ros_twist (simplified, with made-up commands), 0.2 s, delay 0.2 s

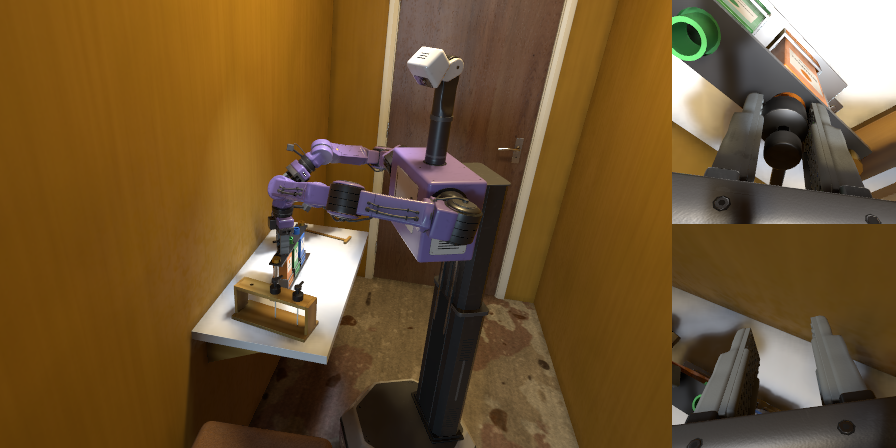R 492 -328 279, 77 16 -61, 20 -98 -1, 40. L 487 -130 147, 0 0 -100, -21 98 0, 32. Base. Camera 581 1222 879, -18 -89 -43, -98 17 5

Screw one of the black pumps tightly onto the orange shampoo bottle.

right_twist: {linear: {x: 0.000, y: 0.000, z: 0.000}, angular: {x: 0.00, y: 0.00, z: 0.00}}
right_gripper: {position: 0.040}
left_twist: {linear: {x: -0.001, y: 0.001, z: -0.002}, angular: {x: 0.02, y: -0.02, z: -1.01}}
left_gripper: {position: 0.000}
cmd_vel: {linear: {x: 0.000, y: 0.000}, angular: {z: 0.00}}
